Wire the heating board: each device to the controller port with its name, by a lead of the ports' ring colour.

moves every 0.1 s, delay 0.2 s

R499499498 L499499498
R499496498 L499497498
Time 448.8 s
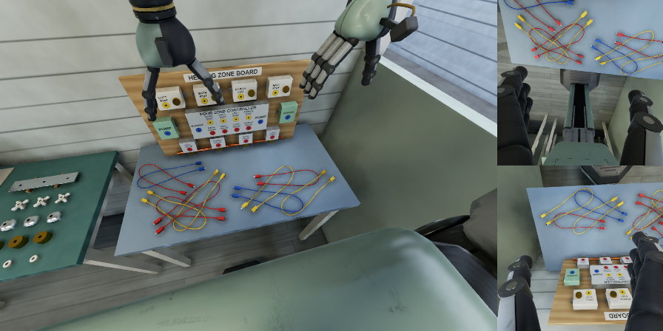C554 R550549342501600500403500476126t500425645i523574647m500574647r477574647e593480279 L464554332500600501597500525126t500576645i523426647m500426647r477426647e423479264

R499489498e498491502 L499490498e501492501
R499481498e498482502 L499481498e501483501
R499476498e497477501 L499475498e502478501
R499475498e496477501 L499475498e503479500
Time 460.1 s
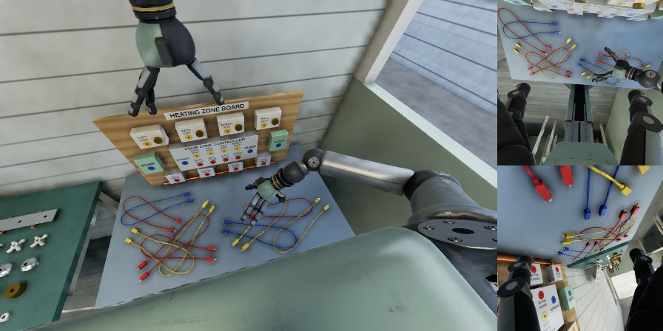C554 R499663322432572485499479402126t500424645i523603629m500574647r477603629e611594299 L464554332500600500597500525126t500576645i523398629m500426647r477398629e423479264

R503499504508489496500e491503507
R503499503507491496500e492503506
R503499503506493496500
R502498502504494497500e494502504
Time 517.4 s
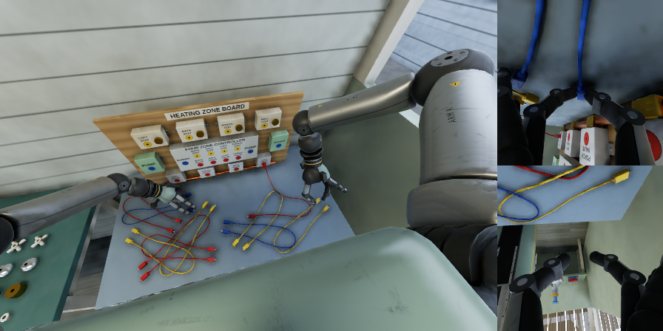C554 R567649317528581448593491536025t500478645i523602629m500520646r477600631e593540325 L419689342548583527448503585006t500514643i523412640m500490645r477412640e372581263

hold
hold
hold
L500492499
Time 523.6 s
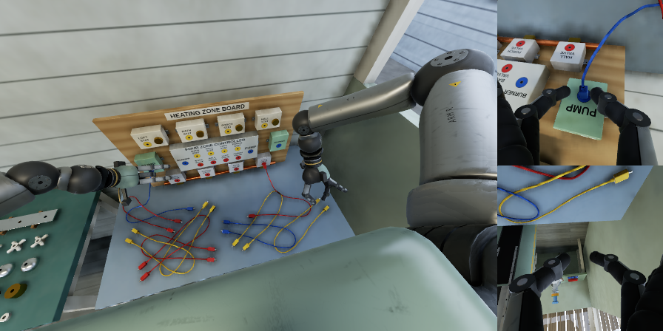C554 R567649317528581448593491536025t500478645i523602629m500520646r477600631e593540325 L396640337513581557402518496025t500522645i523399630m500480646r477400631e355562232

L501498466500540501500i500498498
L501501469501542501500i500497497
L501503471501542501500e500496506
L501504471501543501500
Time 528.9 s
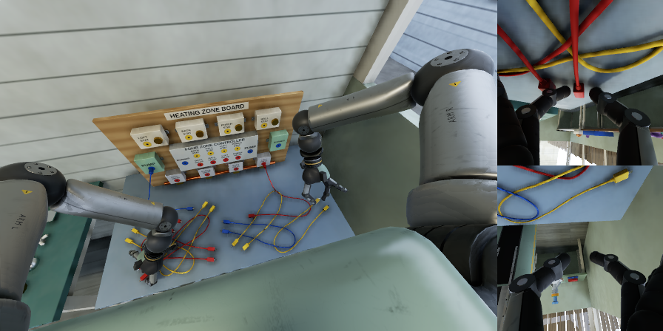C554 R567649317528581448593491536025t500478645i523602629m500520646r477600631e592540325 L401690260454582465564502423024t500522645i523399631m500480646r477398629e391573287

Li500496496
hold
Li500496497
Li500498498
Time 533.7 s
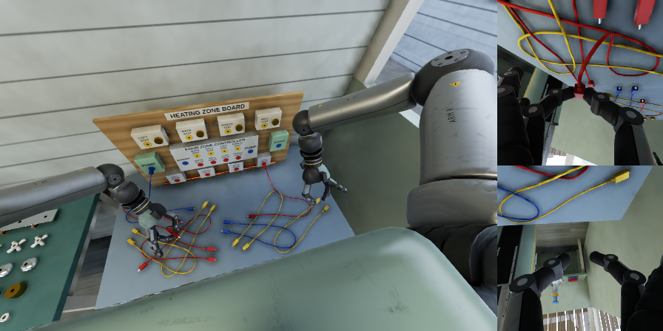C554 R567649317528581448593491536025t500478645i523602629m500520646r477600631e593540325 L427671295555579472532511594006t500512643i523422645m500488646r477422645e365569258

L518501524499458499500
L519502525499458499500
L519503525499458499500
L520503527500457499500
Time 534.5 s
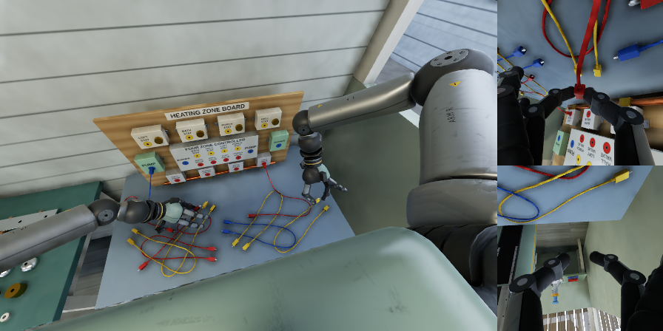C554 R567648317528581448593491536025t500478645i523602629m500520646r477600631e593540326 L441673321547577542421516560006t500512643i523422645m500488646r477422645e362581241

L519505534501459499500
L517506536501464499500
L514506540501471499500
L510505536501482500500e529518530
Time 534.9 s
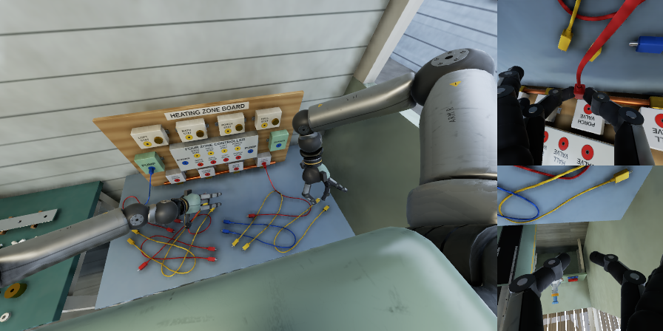C554 R567648317528581448593491536025t500478645i523602629m500520646r477600631e593540326 L447675334521577561402518512006t500512643i523422645m500488646r477422645e369591247

L504503526500492501500
L500501515t500468479m500549460
L499500506t500472483i500502501m500544468r500503502
L500499500501501500500t500477488i500504502m500538476r500507503
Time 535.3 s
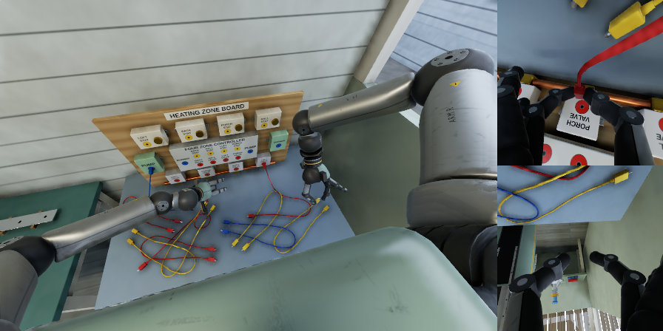C554 R567649317528581448593491536025t500478645i523602629m500520646r477600631e592540325 L449677348507576564402518489006t500512643i523422645m500488646r477422645e379600258

Lt500482492m500531483r500506502
Lt500484493i500501500m500528485r500501500
Li500498499r500497499
L499498501
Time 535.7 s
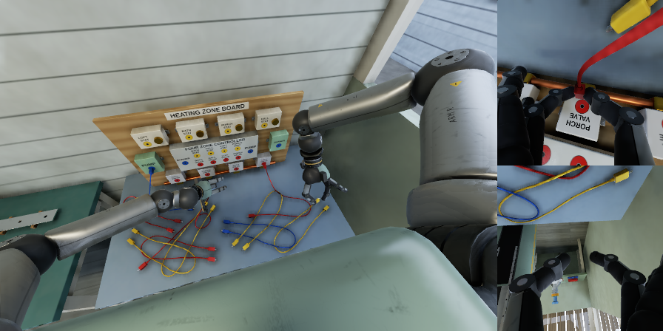C554 R567649317528581448593491536025t500478645i523602629m500520646r477600631e593540325 L449677349507576565402518490007t500513644i523425647m500488646r477428647e380600259

L498496505499499500500r500497499
L497494509
L496494512499499499500
L496495511
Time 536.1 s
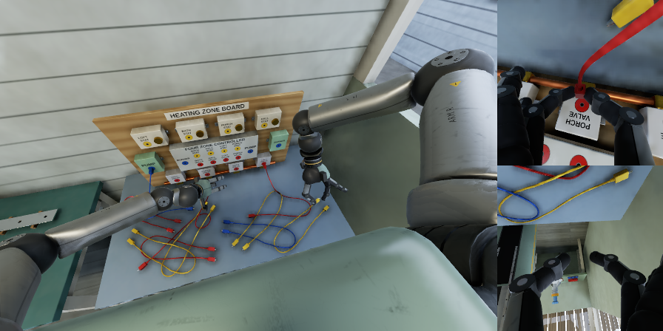C554 R567649317528581448593491536025t500478645i523602629m500520646r477600631e592540325 L449676352507577564402518489007t500513644i523423646m500488646r477424646e381600260

L497496509
L498498507
L498499505i500499499r500498499
L498499504
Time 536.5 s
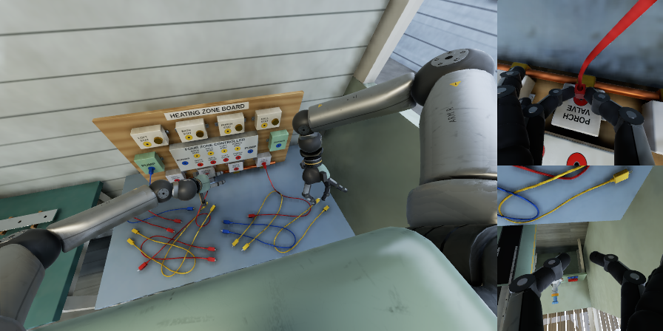C554 R567649317528581448593491536025t500478645i523602629m500520646r477600631e592540325 L447675356507577563403519488007t500513644i523423646m500488646r477424646e382599262

L498499505
L498499506
L499499506
L498500507t500479489m500533481
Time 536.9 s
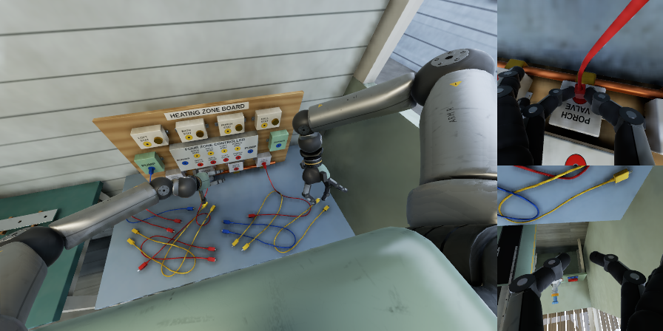C554 R567649317528581448593491536025t500478645i523602629m500520646r477600631e592540325 L447675358507577563403519488007t500513644i523423645m500488646r477422645e382599263

L498500509t500475486m500538476
L498499509t500472483m500542470
Lt500469481m500546465
Lt500467478m500549459
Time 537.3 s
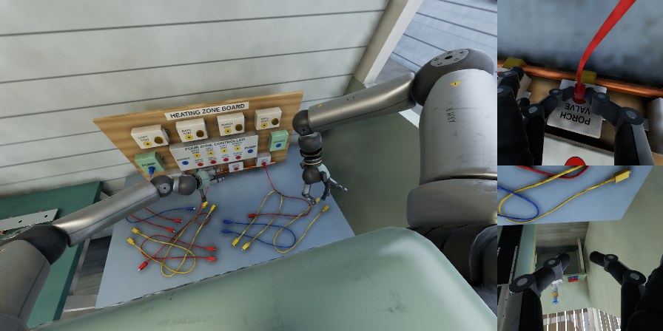C554 R567649317528581448593491536025t500478645i523602629m500520646r477600631e592540326 L446675361507577563402519488007t500512643i523423645m500488646r477422645e383599265

Lt500466477m500551456
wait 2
L499498502
L500498499
L500498497
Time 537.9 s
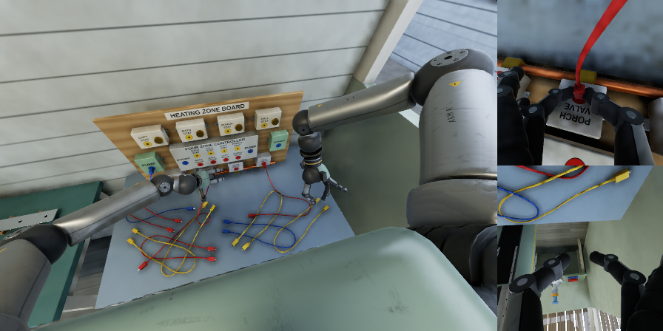C554 R567649317528581448593491536025t500478645i523602629m500520646r477600631e592540326 L446675361507577563403519488006t500512643i523423645m500488646r477422645e383599264

L501498496
hold
L501498496500500500500
hold
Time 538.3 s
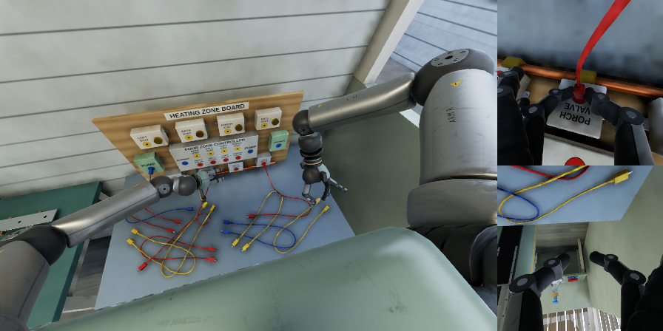C554 R567649317528581448593491536025t500478645i523602629m500520646r477600631e593540325 L446675359507577564403519488006t500512643i523423645m500488646r477422645e383599263

hold
L500498498t500473484m500542470
L500498499t500490496m500517493
Lt500501500m500501500
Lm500499500
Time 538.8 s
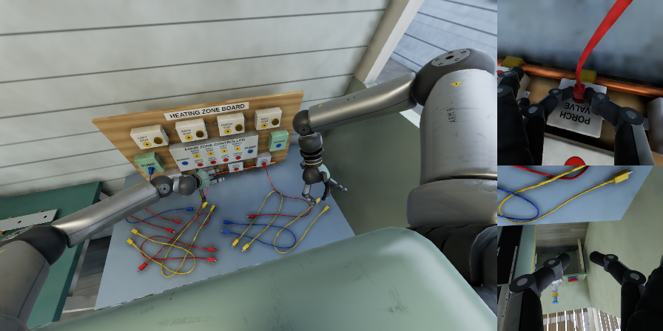C554 R567649317528581448593491536025t500478645i523602629m500520646r477600631e593540325 L446675360507577563403519488007t500512643i523423645m500487646r477422645e383599263

Lt500500499
Lt500500499m500500499
Lt500502499m500499499
Lt500506500i500492496m500495499r500492496
Lt500509501i500484491m500494500r500484491
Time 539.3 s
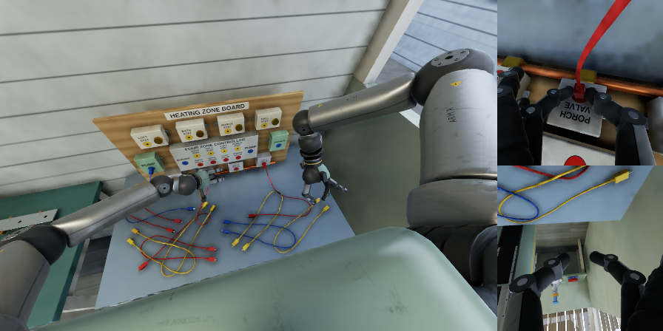C554 R567649317528581448593491536025t500478645i523602629m500520646r477600631e592540325 L446675360507577563403519488013t500515643i523423645m500485646r477422645e383599263

L500498498t500506502i500483490r500483490
L501495493i500485490m500498501r500485490
L501490485500501500500i500490492r500490492
L498483473500506500500i500493494r500493495e482487488
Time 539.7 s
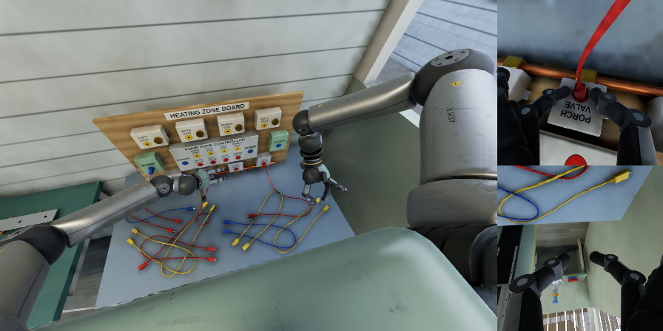C554 R567649317528581448593491536025t500478645i523602629m500520646r477600631e592540325 L447674359507577563403519488025t500522644i523405635m500479646r477405635e383599263

L494477463500513501500
L488478460499523502500i500497498r500498498
L483482460499532503500r500499499
L479488465500536503500
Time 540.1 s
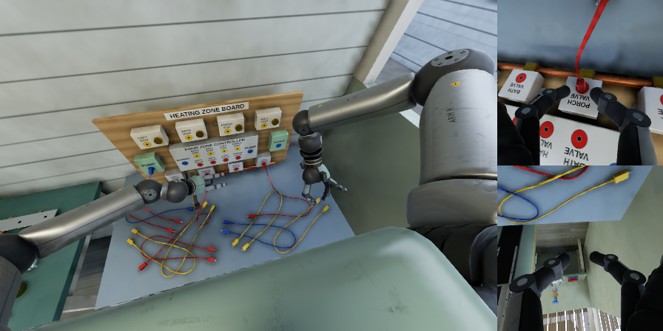C554 R567649317528581448593491536025t500478645i523602629m500520646r477600631e592540325 L445666345518578561402517507025t500522645i523398629m500479647r477398630e372591254

L478493469500538503500
L477496473500539503500
L475498474501540503500
L475501476501540502500
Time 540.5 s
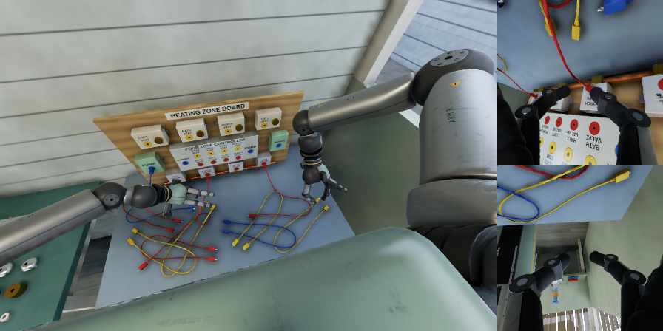C554 R567649317528581448593491536025t500478645i523602629m500520646r477600631e593540326 L437663333540579547415513552025t500522645i523397629m500479647r477397629e364582245

L476504478501539502500
L476508480502539502500
L475512481503540502500e508493530
L476517483503539502500e512492536
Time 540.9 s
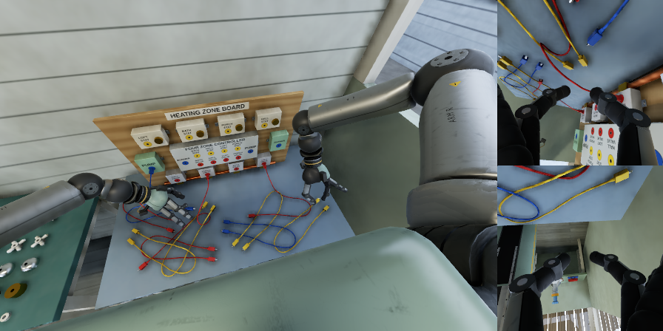C554 R567649317528581448593491536025t500478645i523602629m500520646r477600631e593540326 L426664321558580515465508593025t500522645i523397629m500479647r477397629e361575245

L478522484503536502500
L481530486502530501500
L485535489501522500500
L492529493501512501500
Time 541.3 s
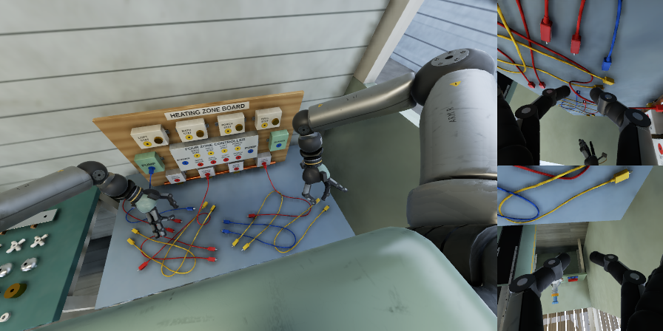C554 R567648317528581448593491536025t500478645i523602629m500520646r477600631e593540325 L417672314557581490512504599025t500522645i523397629m500479647r477397629e365572256

L497521496
L499511498
L500503499
hold
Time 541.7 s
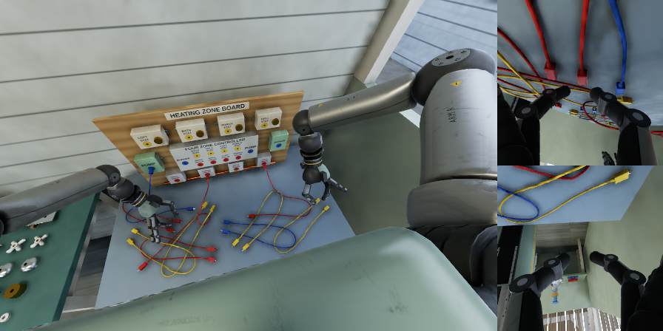C554 R567648317528581448593491536025t500478645i523602629m500520646r477600631e593539325 L413684311555582482528503596025t500522645i523397629m500479647r477397629e372577265

hold
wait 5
L502502499
L502506499
L502507499500501499500
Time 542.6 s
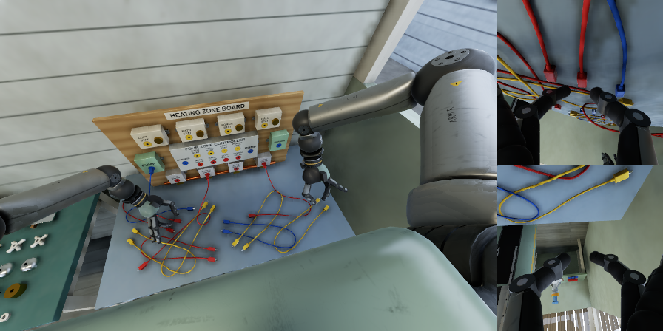C554 R567648317528581448593491536025t500478645i523602629m500520646r477600631e593540325 L414684312555582482527503596025t500522645i523397629m500479647r477397629e372577265

L501507498
L501506498
L501505499
L501503499
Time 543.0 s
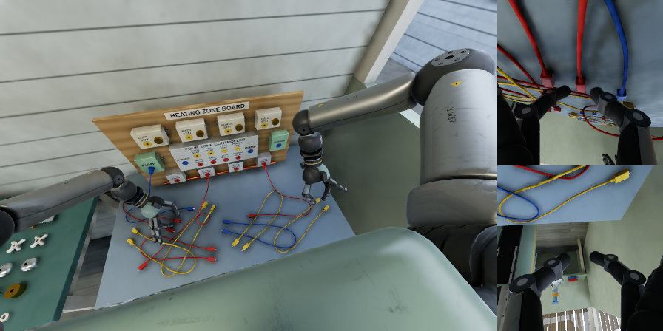C554 R567648317528581448593491536025t500478645i523602629m500520646r477600631e593540325 L414687312555581481528503596025t500522645i523397629m500479647r477397629e373579266

hold
L500500499
Lt500499500m500502500
Lt500495500m500506500
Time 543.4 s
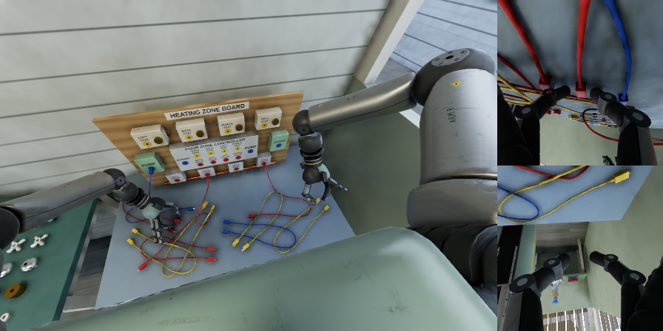C554 R567648317528581448593491536025t500478645i523602629m500520646r477600631e593540325 L414689312555581481528503596025t500522645i523397629m500479647r477397629e374580267

hold
Lt500495500m500506500
Lt500495500m500506500
Lt500495500m500506500
Lt500498500m500503499
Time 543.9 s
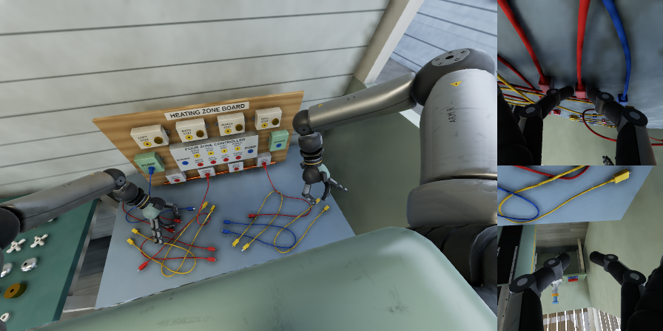C554 R567648317528581448593491536025t500478645i523602629m500520646r477600631e593540325 L414689311555581481528503596015t500518645i523397629m500485647r477397629e374580267

Lt500485494i500502501m500524488r500503502
Lt500471484i500504504m500543470r500506505
Lt500461473i500506505m500552453r500506505
Li500506505r500506505
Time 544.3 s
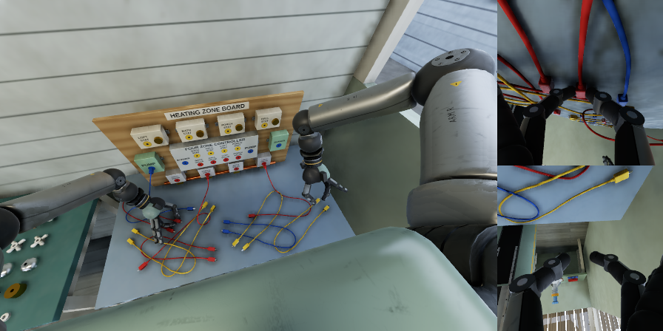C554 R567648317528581448593491536025t500478645i523602629m500520646r477600631e593540325 L414689312555581482528503596009t500516645i523398630m500489647r477398630e374580267

Lt500463474i500506505r500506505
Lt500464475i500506505m500551454r500507505
Li500507505r500507504
Lr500507504
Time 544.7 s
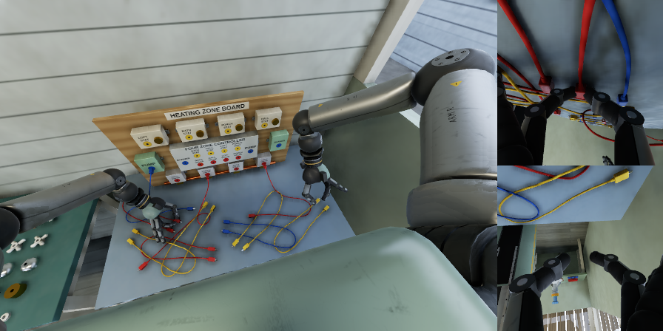C554 R567648317528581448593491536025t500478645i523602629m500520646r477600631e593540325 L414689311555581481528503596006t500513644i523404634m500489646r477405636e374580267

L501498499i500506504r500507504
L501492500i500506504r500507504
L500483500501498500500i500507504r500507504
L500472502500490500500i500506503r500506503
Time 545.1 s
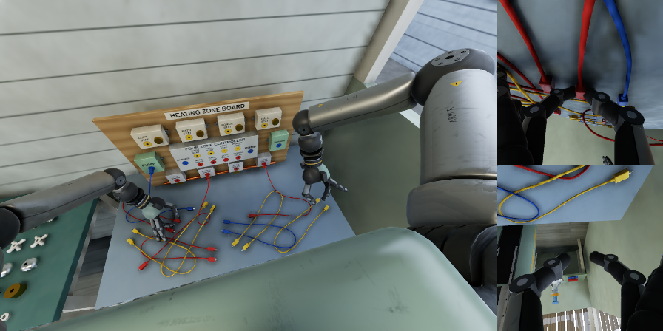C554 R567648317528581448593491536025t500478645i523602629m500520646r477600631e593540325 L414689311555581481528503596006t500513644i523408638m500489646r477415641e374579266

L500463504499480500500i500505503
L500467507497470500500i500506503
L500474510497463500500
L501484511497461499500
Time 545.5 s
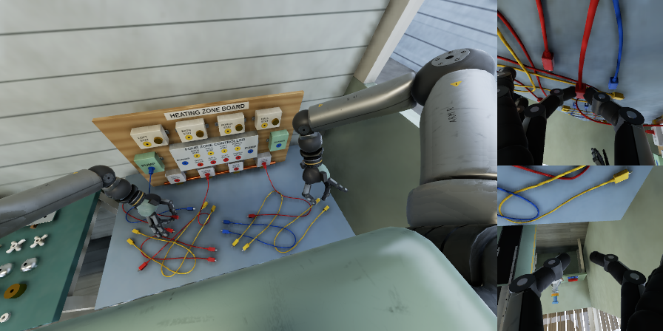C554 R567648317528581448593491536025t500478645i523602629m500520646r477600631e593540325 L414678313557582489514503599006t500513644i523415642m500489646r477421645e367575258

L501490513497460498500i500503501r500501500
L501495514497459498500
L502498515497458498500
L502501515498459497500e498503485
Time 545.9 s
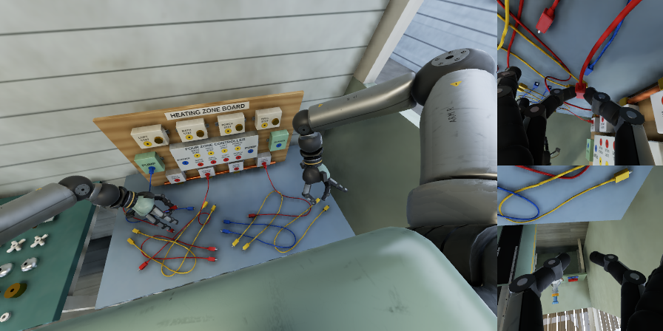C554 R567648317528581448593491536025t500478645i523602629m500520646r477600631e593540326 L414670319555581518458508590006t500513644i523420644m500489646r477422645e360575241

L502504516498459497500
L501506518499459497500
L502508519499460497500
L501509520500462497500
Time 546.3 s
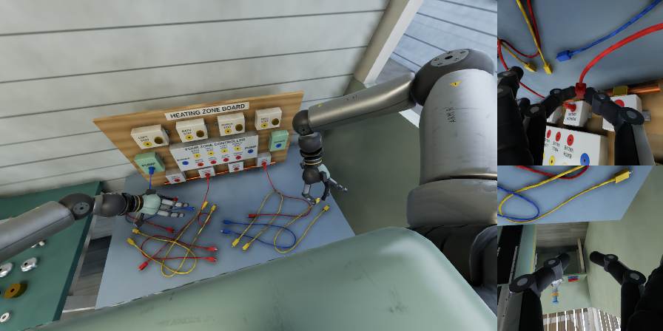C554 R567649317528581448593491536025t500478645i523602629m500520646r477600631e593540326 L414671327538581545414514549006t500513644i523422645m500489646r477423645e359577233

L501510520500467498500
L499509519500479499500
L498506515500492500500
L499502508500498500500
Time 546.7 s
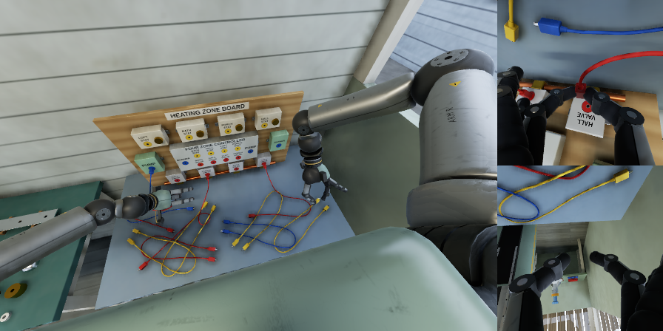C554 R567649317528581448593491536025t500478645i523602629m500520646r477600631e593540326 L414675336512580559402518496006t500513644i523422645m500489646r477423645e363585237

L500500502
hold
hold
L499497503501500500500
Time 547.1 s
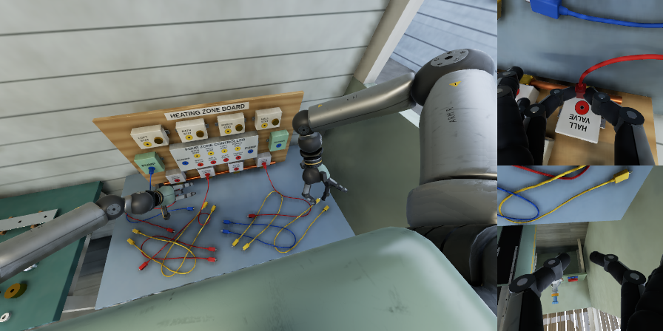C554 R567649317528581448593491536025t500478645i523602629m500520646r477600631e593540325 L413677340508580559402519488006t500513644i523422645m500489646r477423645e365588240

L498495508
L497494510
L497495511501499500500
L497496510
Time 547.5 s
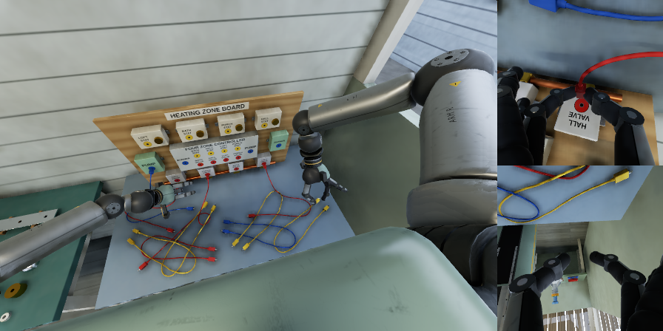C554 R567649317528581448593491536025t500478645i523602629m500520646r477600631e593540326 L412676342508579560402519488006t500513644i523422645m500489646r477423645e365588241

L498497507
L499498505
L499499504
L499499505
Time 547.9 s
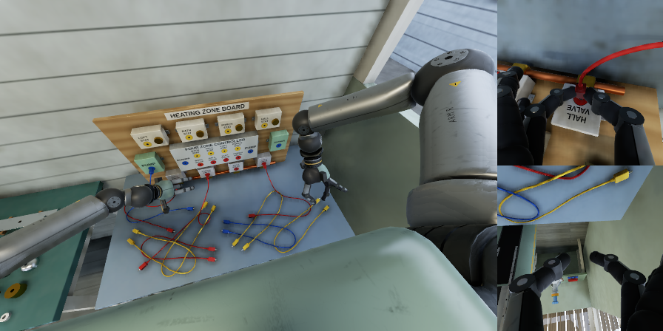C554 R567649317528581448593491536025t500478645i523602629m500520646r477600631e593540325 L411675347508579561403519488006t500513644i523422645m500489646r477423645e366588243

L499499506
L499499506
L498499507
L498500509
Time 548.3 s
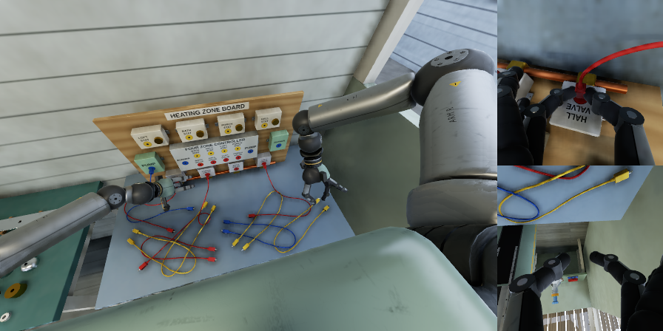C554 R567649317528581448593491536025t500478645i523602629m500520646r477600631e593540325 L410675349508579561403519488006t500513644i523422645m500489646r477423645e366589245

L498501510
L498500509
hold
hold
